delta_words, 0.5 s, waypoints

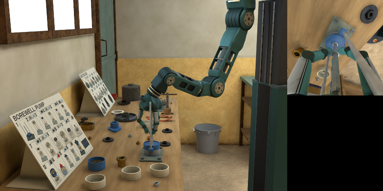R 25 448 1463, 0 100 0, 100 0 -8, 19, tips 0 -17 153, 15 9 153, -17 10 153. Base. Camera 565, 0 20 98, 100 2 0

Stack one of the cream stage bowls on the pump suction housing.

R up 105 open 35t500479500i517510500m483510500
